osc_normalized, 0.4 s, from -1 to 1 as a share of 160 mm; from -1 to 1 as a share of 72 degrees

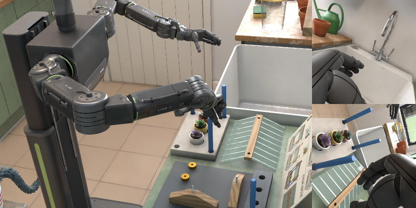R 581 -118 204, 40 9 -91, -22 98 0, 26, tips 13 20 105, 20 58 105, 5 59 106, -8 35 54, -18 33 49. L 447 396 206, 70 -58 -43, -68 -73 -12, 81, tips 13 10 103, 18 -89 104, 3 -90 105, -11 -90 102, -24 -88 86. Base. Camera 820 -1308 1043, -29 79 -53, 95 29 -8

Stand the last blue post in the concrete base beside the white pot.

[0.313, -0.486, -0.011, -0.003, -0.025, -0.170, 0.35, 0.000, 0.000, 0.000, 0.000, 0.000, 0.000, 0.000, 0.000, 0.000, 0.000, -0.008, 0.007, 0.000, 0.000, 0.000, 0.000, 0.000, 0.000, 0.000, 0.000, 0.000, -1.00, 0.000, 0.000, 0.000, 0.000, 0.000, 0.000, 0.000, 0.000, 0.000, 0.000, 0.000, 0.000, 0.000, 0.000, 0.000, 0.000, 0.000, 0.000]
